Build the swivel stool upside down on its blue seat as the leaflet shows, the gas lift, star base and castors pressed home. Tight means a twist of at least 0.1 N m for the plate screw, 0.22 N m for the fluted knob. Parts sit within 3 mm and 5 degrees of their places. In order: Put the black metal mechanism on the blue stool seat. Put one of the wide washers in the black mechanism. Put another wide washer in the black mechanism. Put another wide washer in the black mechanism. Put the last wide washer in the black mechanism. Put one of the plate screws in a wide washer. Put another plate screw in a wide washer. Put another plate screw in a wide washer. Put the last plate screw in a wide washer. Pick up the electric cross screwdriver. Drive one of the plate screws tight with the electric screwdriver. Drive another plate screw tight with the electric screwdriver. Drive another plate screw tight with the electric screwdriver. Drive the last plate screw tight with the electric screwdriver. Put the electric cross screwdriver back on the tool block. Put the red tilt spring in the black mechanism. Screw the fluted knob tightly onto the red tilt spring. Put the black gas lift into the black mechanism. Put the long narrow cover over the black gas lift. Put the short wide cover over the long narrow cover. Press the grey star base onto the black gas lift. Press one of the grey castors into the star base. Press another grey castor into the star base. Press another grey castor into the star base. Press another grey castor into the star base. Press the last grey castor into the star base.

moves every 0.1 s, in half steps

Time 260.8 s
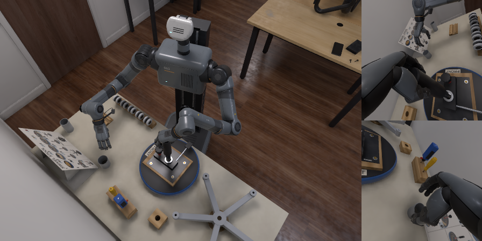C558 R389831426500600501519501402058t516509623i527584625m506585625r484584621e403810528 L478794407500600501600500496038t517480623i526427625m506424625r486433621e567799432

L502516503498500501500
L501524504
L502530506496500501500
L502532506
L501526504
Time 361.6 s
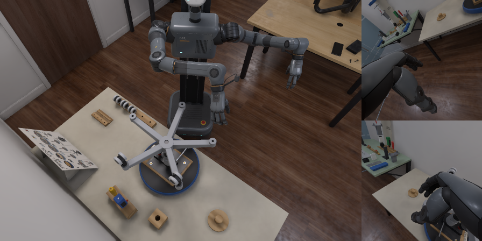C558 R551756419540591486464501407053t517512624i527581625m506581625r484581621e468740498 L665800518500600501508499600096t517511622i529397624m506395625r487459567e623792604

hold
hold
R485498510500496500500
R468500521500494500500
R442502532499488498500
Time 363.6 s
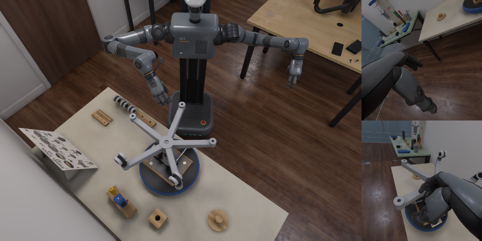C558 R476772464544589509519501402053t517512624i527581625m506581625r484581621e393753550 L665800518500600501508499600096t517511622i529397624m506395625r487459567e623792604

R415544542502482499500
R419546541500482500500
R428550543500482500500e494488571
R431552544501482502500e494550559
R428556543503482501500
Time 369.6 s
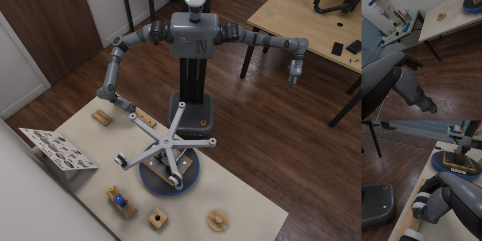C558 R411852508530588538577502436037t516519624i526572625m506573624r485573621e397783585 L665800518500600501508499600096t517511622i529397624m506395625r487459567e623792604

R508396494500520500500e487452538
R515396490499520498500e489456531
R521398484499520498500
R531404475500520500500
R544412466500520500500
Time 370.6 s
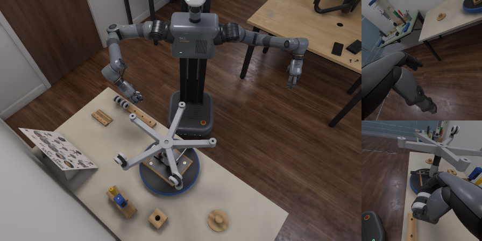C558 R433803490540589523547502412037t516519624i526572625m506573624r485573621e391764587 L665800518500600501507499600096t517511622i529397624m506395625r487459567e623792604

R572446442500522500500
R572448442497522499500
R573448444497520499500
R571450444500518500500
R564452445498520501500e502472438
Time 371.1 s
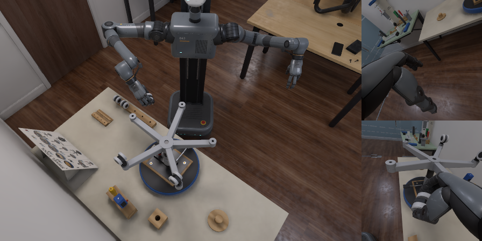C558 R453789474543589516530503405037t517519624i526572625m506573624r485573621e389747572 L665800518500600501508499600096t517511622i529397624m506395625r487459567e623792604

R566450444497522499500e503522433
R571450444499520498500
R571448441497520499500
R574446441498520501500
R577446442498520501500
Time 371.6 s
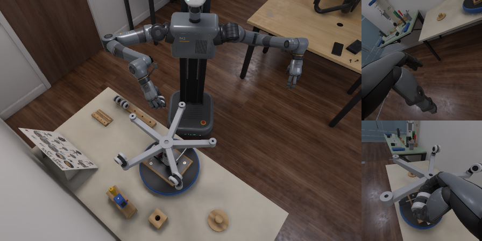C558 R472775457544589507511502401037t517519624i526572625m506573624r485573621e393755548 L665800518500600501508499600096t517511622i529397624m506395625r487459567e623792604

R575448443498520501500
R573448444498520501500
R573448444500522500500
R573448444500522500500
R573448444498520501500
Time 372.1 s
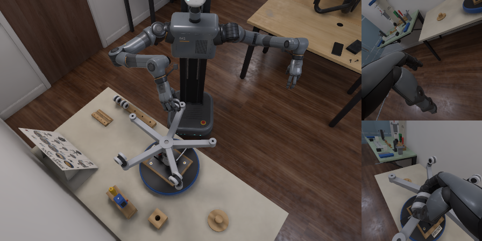C558 R492761441544590498491502400037t517519624i526572625m506573624r485573621e409754521 L665800518500600501507499600096t517511622i529397624m506395625r487459567e623792604

R573448444498520501500
R575448443497520499500
R572448442497520499500
R572450442500522500500
R577458442500522500500
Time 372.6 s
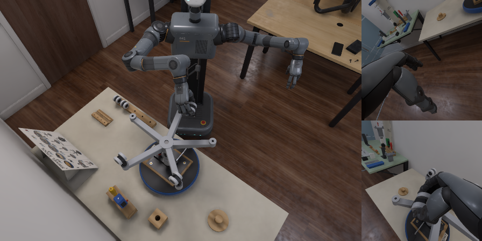C558 R510748426542590490474501403037t517519624i526572625m506573624r485573621e434744503 L665800518500600501507499600096t517511622i529397624m506395625r487459567e623792604

R580468440498522501500
R582488439498524501500e614458480
R579512438500526500500
R562546449500526500500
R542580465500524500500
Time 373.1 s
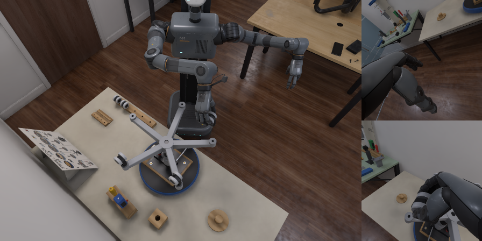C558 R533747408536591480451501413037t517519624i526572625m506573624r485573621e465735498 L665800518500600501507499600096t517511622i529397624m506395625r487459567e623792605

R519596478500522500500
R504596488500520500500
R499574496500512500500
R500548500e490520499
R501524502
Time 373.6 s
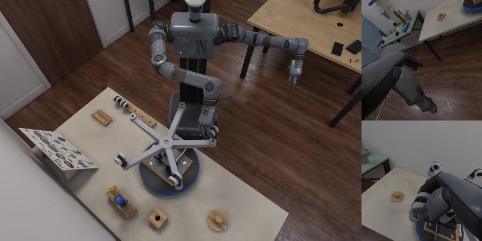C558 R536768405533591475439500421037t517519624i526572625m506573624r485573621e469745497 L665800518500600501508499600096t517511622i529397624m506395625r487459567e623792604

R498508501500502500500
hold
hold
R497502499501498497500
R496506498
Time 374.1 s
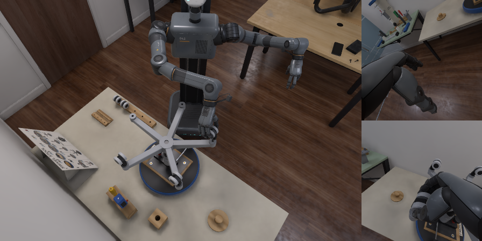C558 R536769405533591475439501421037t517519624i526572625m506573624r485573621e469745497 L665800518500600501508499600096t517511622i529397624m506395625r487459567e623792604

R493508497
R493506497502500499500
hold
hold
hold
R500502500
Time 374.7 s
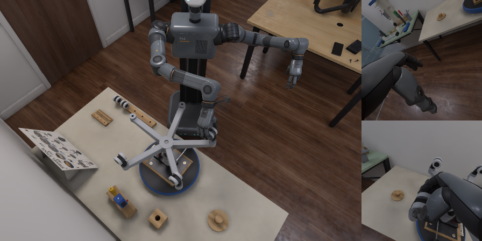C558 R535771404534591476439502421037t517519624i526572625m506573624r485573621e468746497 L665800518500600501508499600096t517511622i529397624m506395625r487459567e623792604

R500504500499498498500
R500508500
R498512501
R499518503
R500524500
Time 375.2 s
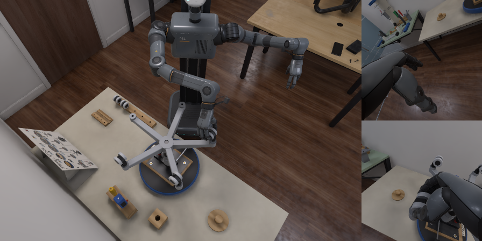C558 R535774405535590476440502420037t517519624i526572625m506573624r485573621e467748497 L665800518500600501508499600096t517511622i529397624m506395625r487459567e623792604

R499522498
R500518500
hold
R500508500
hold
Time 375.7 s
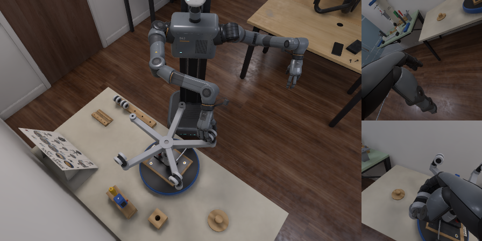C558 R535777404535590476440502420037t517519624i526572625m506573624r485572621e467750497 L665800518500600501508499600096t517511622i529397624m506395625r487459567e623792604

hold
R500512500
R500516500
R499522498
R499528498
R499532498
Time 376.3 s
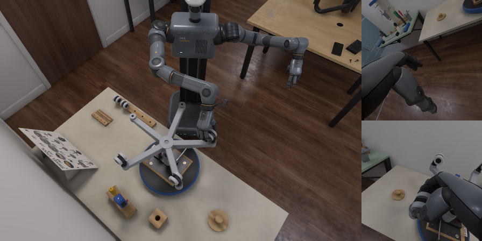C558 R534777405536590475440501420037t518519623i526573625m506573624r485572621e466750497 L665800518500600501508499600096t517511622i529397624m506395625r487459567e623792604

R501538497
R502542496
R501546497
R501546497
hold
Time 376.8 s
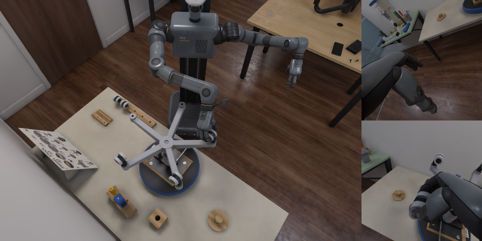C558 R535777405536590474440500420037t519519623i526573625m506573624r485572620e466751497 L665800519500600501508499600096t517511622i529397624m506395625r487459567e623792604

R499534496
R499522496
R501512497
R501502497
R501496497e504486499
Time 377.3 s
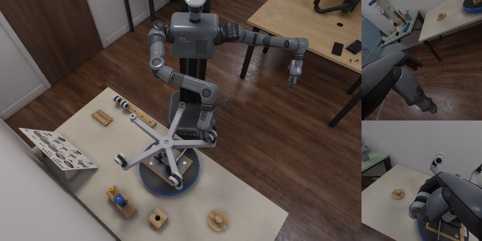C558 R535777404535590476440502420037t518519623i526573625m506572624r485572621e466751497 L665800518500600501508499600096t517511622i529397624m506395625r487459567e623792604

R500492500
R500490500
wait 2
R500492500t502529492i499483496m500491498r500496499
Rt501500500i500499500m500499500r500499500
Rt500499500i500501500m500501500r500501500
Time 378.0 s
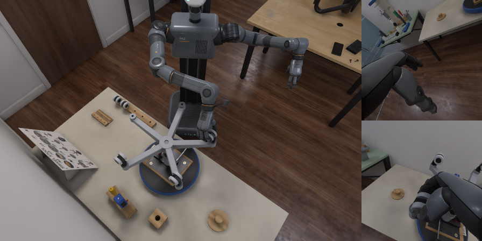C558 R535777404535591476440502420039t518517624i526573625m506573625r485572621e467749497 L665800518500600501508499600096t517511622i529397624m506395625r487459567e623792604

Rt500499500i500502500m500502500r500502500
Rt500500499i500502500m500502500r500503500
Rt500499500i500502500m500503500r500503500
Rt500493500i501508500m500508500r499508500
Rt500494500i501508500m500508500
